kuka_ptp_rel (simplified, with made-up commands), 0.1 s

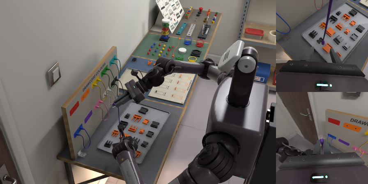R joints 49 53 -40 122 -50 -23 88, 559 -67 323, 66 59 -47, 66 -75 -1, 10. L joints 43 30 -62 96 -44 -31 64, 530 -35 72, 40 -52 -75, -79 -61 0, 56. Torso joints 767. Base. Camera 67 931 1276, 28 -73 -63, -93 -36 0

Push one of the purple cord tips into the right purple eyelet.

R: GRIP(0.0)
L: PTP_REL {A1 0.47, A2 -1.34, A3 -0.23, A4 -1.53, A5 0.16, A6 -0.08, A7 -0.34}
L: GRIP(25.6)
